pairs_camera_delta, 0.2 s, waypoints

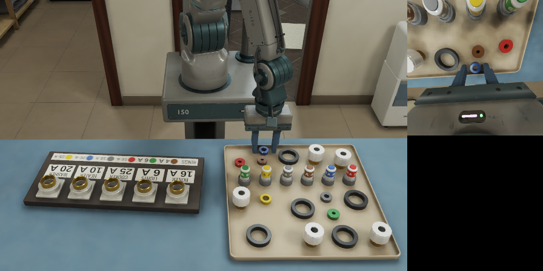R 157 31 1041, 1 78 63, -100 2 0, 39. Base. Camera 710, -1 -77 -64

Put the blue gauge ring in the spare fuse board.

position x=+0 y=+0 z=+0 grip=-39 | base forward=+0 left=+0 turn_left=+0.0
